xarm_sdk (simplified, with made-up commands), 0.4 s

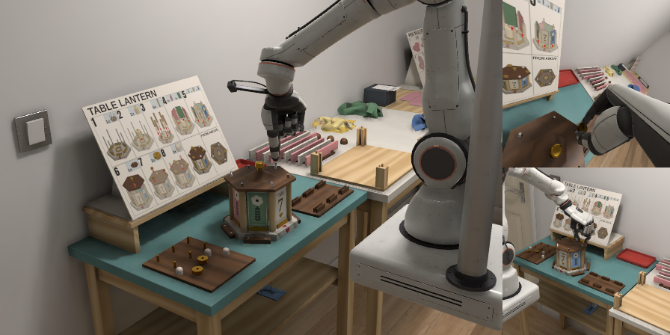R 545 -67 193, -1 1 -100, 50 -87 -1, 7, tips 21 48 176, 22 88 178, 9 63 89, -14 60 80, -31 60 72. Base. Camera -337 1160 720, 58 -73 -35, -79 -61 -3
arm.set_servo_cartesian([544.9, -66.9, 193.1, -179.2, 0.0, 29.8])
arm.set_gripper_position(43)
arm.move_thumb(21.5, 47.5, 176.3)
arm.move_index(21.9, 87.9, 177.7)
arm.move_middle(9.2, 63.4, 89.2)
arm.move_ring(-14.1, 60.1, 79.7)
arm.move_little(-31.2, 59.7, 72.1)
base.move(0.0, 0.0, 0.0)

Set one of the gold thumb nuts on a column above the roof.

arm.set_servo_cartesian([545.0, -66.4, 188.1, -179.7, 0.0, 30.3])
arm.set_gripper_position(0)
arm.move_thumb(21.7, 57.6, 173.7)
arm.move_index(22.9, 79.1, 175.6)
arm.move_middle(9.1, 63.4, 89.1)
arm.move_ring(-14.3, 60.4, 79.6)
arm.move_little(-30.6, 59.7, 71.9)
